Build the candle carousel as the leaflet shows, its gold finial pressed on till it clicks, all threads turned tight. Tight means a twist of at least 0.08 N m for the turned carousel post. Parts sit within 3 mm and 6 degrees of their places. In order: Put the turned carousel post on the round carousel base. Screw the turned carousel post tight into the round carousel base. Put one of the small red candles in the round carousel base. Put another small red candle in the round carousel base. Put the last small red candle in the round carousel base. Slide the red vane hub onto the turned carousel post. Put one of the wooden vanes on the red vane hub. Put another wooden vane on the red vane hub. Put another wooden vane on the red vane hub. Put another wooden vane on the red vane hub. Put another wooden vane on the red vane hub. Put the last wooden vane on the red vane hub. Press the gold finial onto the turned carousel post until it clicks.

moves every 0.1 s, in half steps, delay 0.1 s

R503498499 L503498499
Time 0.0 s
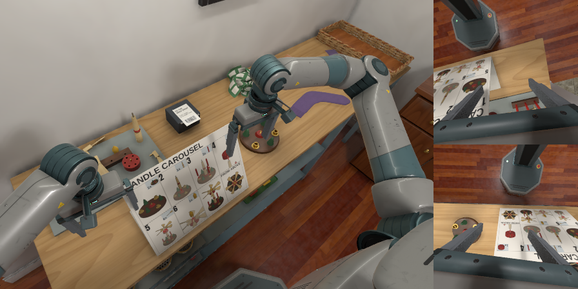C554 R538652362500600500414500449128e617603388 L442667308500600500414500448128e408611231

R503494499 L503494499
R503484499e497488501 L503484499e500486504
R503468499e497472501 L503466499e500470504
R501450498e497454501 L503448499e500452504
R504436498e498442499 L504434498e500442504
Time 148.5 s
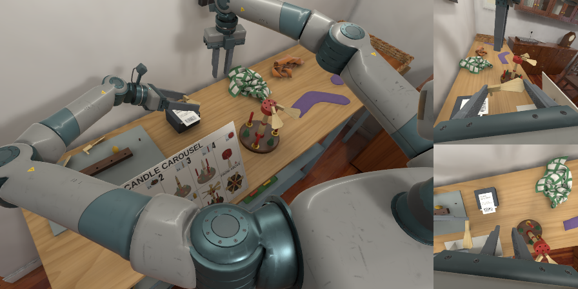C554 R518644436500600500595500533034e589581387 L495656414585541533546473415099e413613311

L627462563550520486500
L606476550536512491500
L586490536521506495500
L558498520510502497500
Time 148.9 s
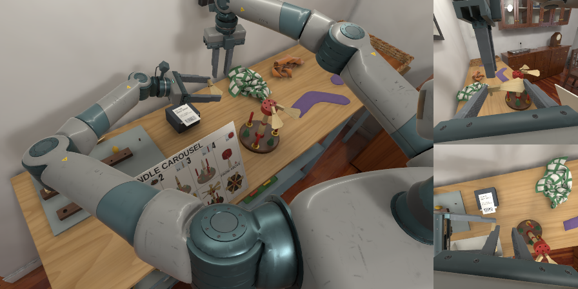C554 R518644436500600500595500533034e589581387 L516650425592524532533497406099e423624324

hold
L514500502
hold
hold
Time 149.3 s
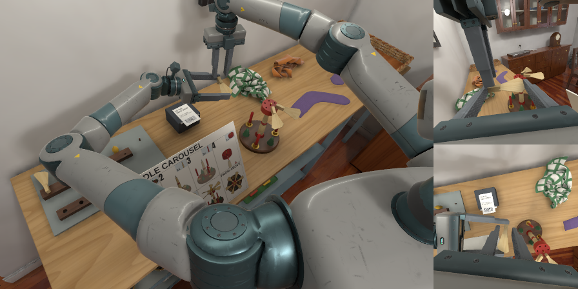C554 R518644436500600500595500533034e589581387 L522650428592522532532500405099e426627328

hold
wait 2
R507498495 L503498496
hold
hold
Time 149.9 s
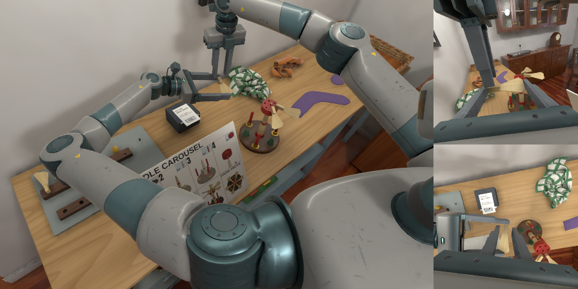C554 R518644436500600500595500533034e589581387 L523650428592522532532500405099e427627328

hold
hold
R503512494
R503526494
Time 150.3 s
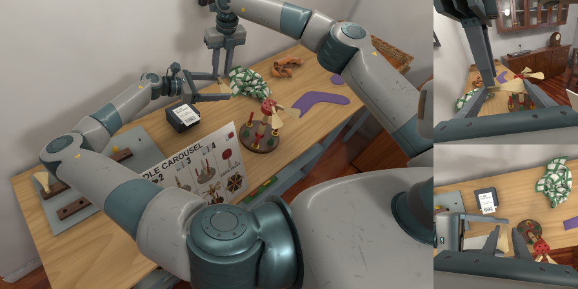C554 R519644436500600500595500533034e590581387 L523650428592522532532500405099e427627328

R505540495
R504540497
R504530497
hold
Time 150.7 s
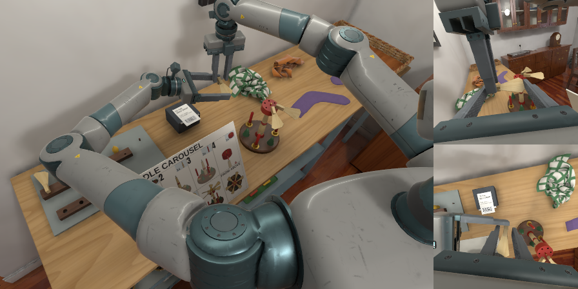C554 R519650435500600500595500533034e591584388 L523650428592522532532500405099e427627328

hold
R503498496502500500466
hold
hold
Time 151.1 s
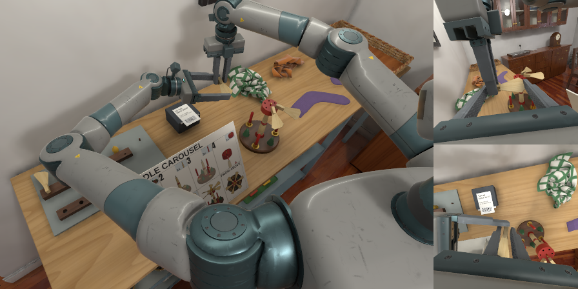C554 R519651435500600501595500533012e591585388 L523650428592522532532500405099e427627328

hold
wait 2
L503498496500500500521
hold
hold
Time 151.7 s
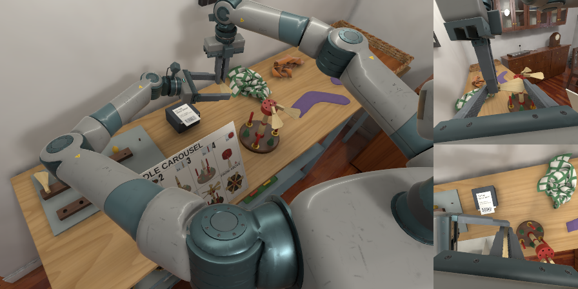C554 R519651435500600501594500533011e591585388 L523650428592521531532501405108e427627328

hold
L491494495
L470490486
L433488473501500504460
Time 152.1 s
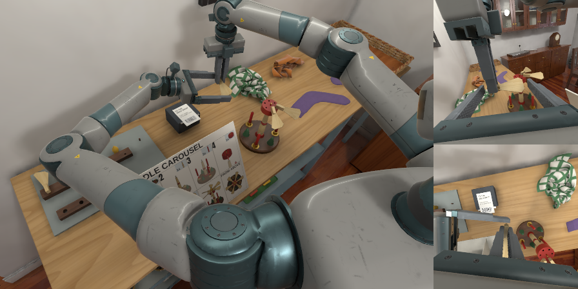C554 R519651435500600501595500533011e591585388 L522650427592521531532500405120e426627328

L395490454503504508460e458472448
R515498492500508500500 L369502440508508519460
R536500485500526500500 L354520428512514532460
R570500475500550502500 L351538422515518540460
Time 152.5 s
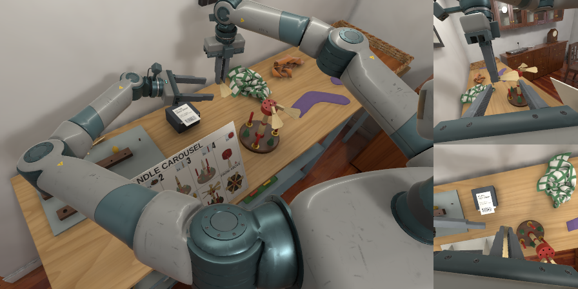C554 R519651435500600501595499531011e591585389 L505649421592526530530505405061e420623320

R603502467498576502500 L350550418518522547485
R627502458498592502500 L350554416518524549500e465456441
R635502453496602501500 L348554415517524551500
R638502450496606499500 L344554415517522551500
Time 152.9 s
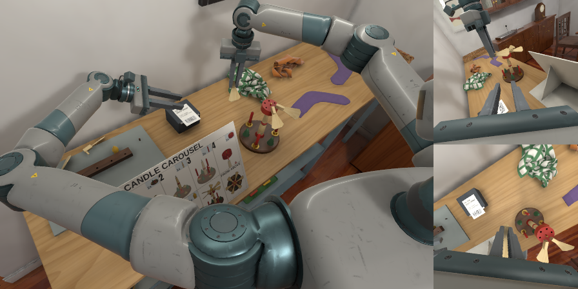C554 R534652430499600502600501491011e610584393 L481657409586545524517520403030e413617309

R638504450496608499500 L342556417518522551500
R631510453496602499500 L342556417518524551500
R619522457498592500500 L341556418517526551500
R593538468498570500500 L343554419516528550500
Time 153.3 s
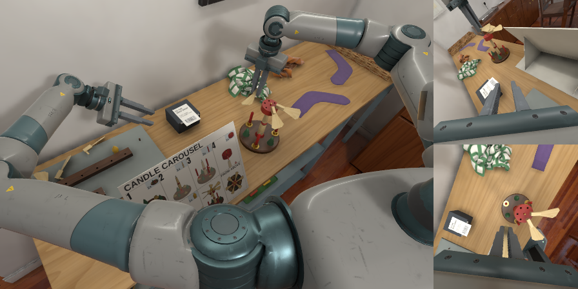C554 R555653423499600501579501439011e634583395 L456666396574564520498532405030e408611298

R559552478498544500500 L341554418512528548500
R530550488498522500500 L342552416508532547500e492482471
L340552414506534545500e493482477
R504516499 L340552414502538545500
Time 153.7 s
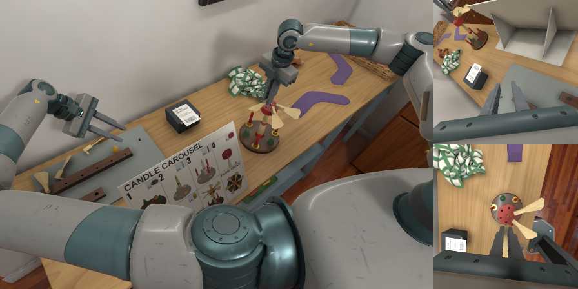C554 R564660419500600500561501421011e646586394 L430675383558580515475535410030e406608290

L340550414502538545500
R504500497500500500500 L342550414500538544500
L342548415500538546500
L340548416500538544500
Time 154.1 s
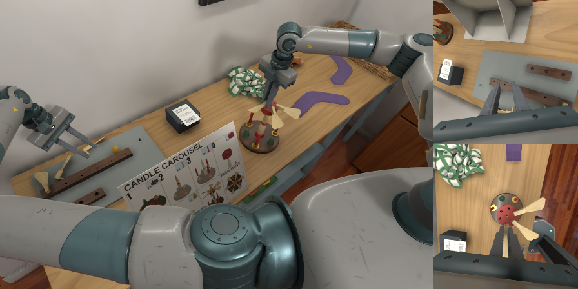C554 R564662419500600500561500421011e646587394 L405683370540591507450528418030e405605286

R502498498 L339548418500540544500
L341550420500538544500
L349552424500536542500
L377558437499530536500
